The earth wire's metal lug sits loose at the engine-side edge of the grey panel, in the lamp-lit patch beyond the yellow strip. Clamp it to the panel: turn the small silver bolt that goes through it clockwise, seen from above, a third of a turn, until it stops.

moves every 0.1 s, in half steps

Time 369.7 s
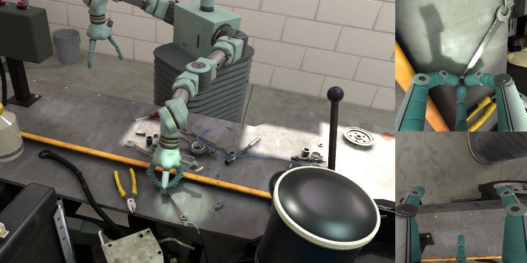C537 R409671591500600500566500425142t500418647i571541647m429541647e398619660 L489706442494596474505474403012t500515632i513494632m489494632e511650526

L503496508
Lm508504496
hold
hold
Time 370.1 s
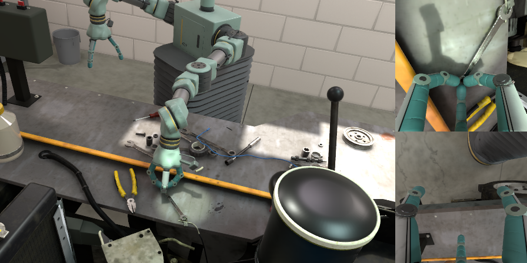C537 R409671591500600500566500425142t500418647i571541647m429541647e398619660 L489706442494596474505475403003t500509627i507497628m490495632e511650526

L503496508498502500500t500491495i487506491m513507490
Lt500496501i493504497
L501496508500502502500i492504496m510505492
L501496506500502502500t500500505i500500504m501500503
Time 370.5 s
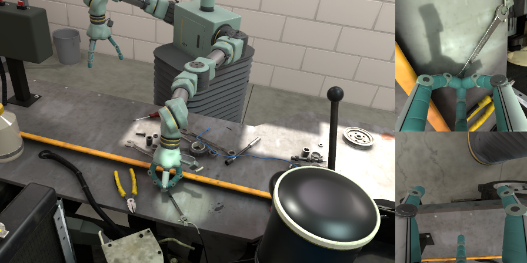C537 R409671591500600500566500425142t500418647i571541647m429541647e398618660 L489706442493596474504474403000t500508629i506497629m494497630e510650527

L503496506501502504500t500500504i499500504m501501503
L503496506501500504500t500499503i498500503m502501502
Lt500497501i497501501m504502499
Lt500498501i499500500m502501499
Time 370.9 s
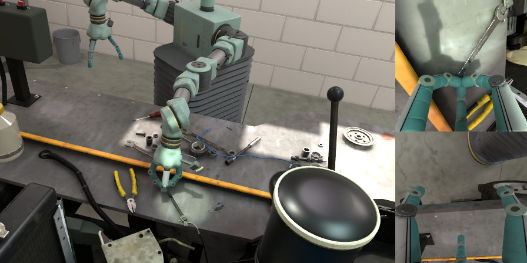C537 R409671591500600500566500425142t500418647i571541647m429541647e398618660 L489705442492596474504475403000t500508633i506497633m493496634e511649526

Lt500498499i497502498m505503496
L503502508i496502498m506503496
hold
Li496502498
